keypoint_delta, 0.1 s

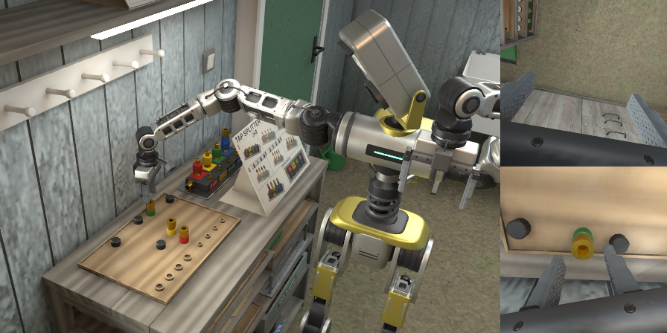R -277 948 1390, 0 100 0, -19 0 -98, 46. L 399 546 851, 0 100 0, 90 0 -44, 110. Base. Camera 1857, 3 51 86, 100 -6 0

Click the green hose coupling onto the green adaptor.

R501526501500500501500500501 L500500500 B500500500
